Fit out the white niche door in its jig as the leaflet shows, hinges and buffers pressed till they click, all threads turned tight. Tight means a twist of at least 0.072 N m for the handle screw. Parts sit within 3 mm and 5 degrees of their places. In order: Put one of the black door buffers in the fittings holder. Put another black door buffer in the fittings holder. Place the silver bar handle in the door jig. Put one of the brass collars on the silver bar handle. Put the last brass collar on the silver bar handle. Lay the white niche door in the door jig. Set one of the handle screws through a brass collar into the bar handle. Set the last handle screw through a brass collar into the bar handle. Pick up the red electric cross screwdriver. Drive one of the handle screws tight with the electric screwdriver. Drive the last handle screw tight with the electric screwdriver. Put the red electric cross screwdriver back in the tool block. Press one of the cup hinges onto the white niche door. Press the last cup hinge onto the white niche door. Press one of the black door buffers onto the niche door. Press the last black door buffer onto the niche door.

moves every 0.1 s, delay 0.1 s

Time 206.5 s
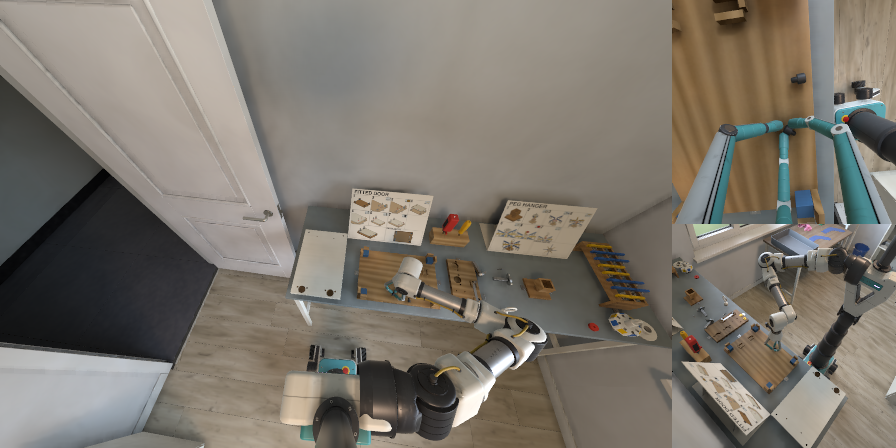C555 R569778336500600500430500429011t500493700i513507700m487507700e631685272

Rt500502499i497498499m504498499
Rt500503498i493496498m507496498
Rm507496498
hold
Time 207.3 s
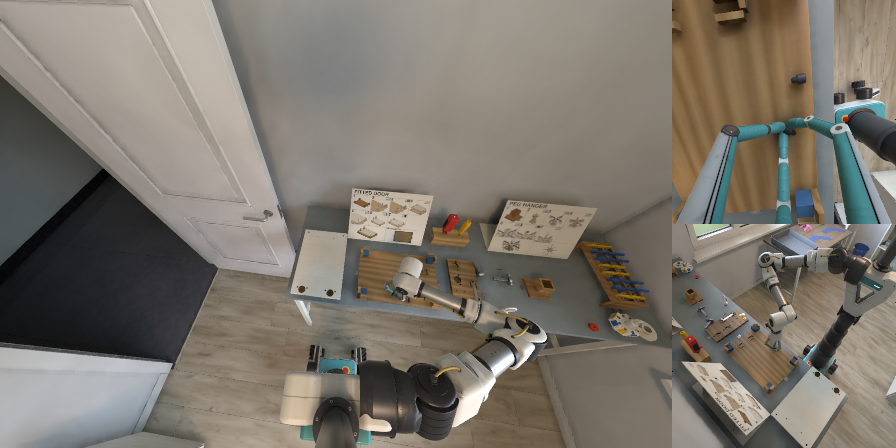C555 R569776336500600500430500429007t500496698i512505699m489506699e632684271

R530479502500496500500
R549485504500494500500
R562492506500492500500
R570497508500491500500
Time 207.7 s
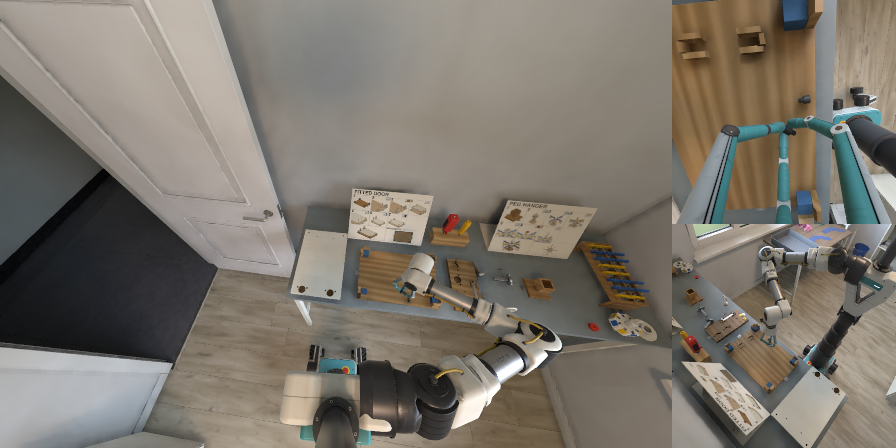C555 R583771337500600500434500425007t500496698i512505699m489506699e636678265

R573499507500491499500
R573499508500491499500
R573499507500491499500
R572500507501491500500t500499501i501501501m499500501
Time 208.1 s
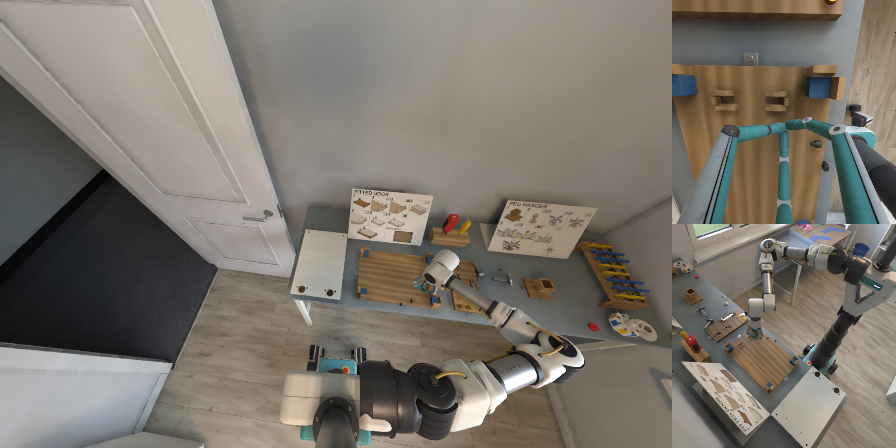C555 R607772340500600500442500418001t500497698i508504698m493505698e638672258

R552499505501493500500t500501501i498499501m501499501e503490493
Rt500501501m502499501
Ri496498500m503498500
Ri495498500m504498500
